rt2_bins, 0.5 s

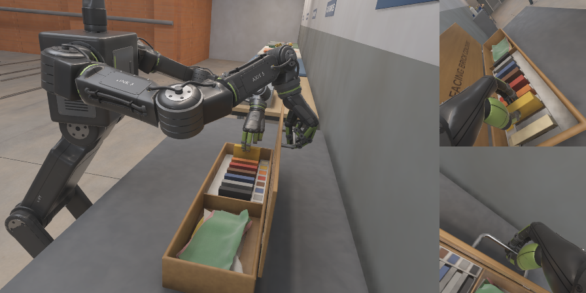R 610 -138 1057, -19 2 -98, 97 -15 -19, 0, tips 15 42 124, 24 51 124, 6 50 123, -10 43 55, -22 42 51. L 506 153 910, 0 -1 -100, 17 99 -1, 14, tips 15 -31 124, 23 -61 125, 6 -60 125, -10 -43 56, -22 -42 51. Base. Camera 444 -906 1357, -4 92 -39, 99 7 7

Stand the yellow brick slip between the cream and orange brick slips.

0 128 128 128 128 128 128 255 128 128 128 128 128 128 128 128 128 128 128 128 128 128 128 128 128 119 128 128 128 254 128 128 128 128 128 128 128 128 128 128 128 128 128 128 128 128 128 128
